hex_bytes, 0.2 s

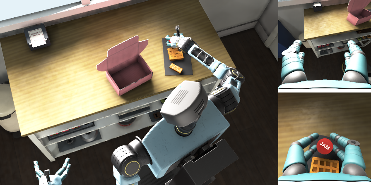R 273 1546 1076, -20 70 68, 96 0 29, 27, tips 19 -22 130, 19 21 130, -19 26 131, -19 -26 131. L -301 1369 288, -12 52 85, 99 4 12, 112, tips 19 66 131, 19 -66 131, -19 -66 131, -19 66 131. Base. Camera 1600, 5 91 42, 100 -5 0

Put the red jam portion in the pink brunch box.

85F7CF752800800800B658007DA81080084781680082B8088007D5808800800800800800800000800800800800800800800800800800800800800800800
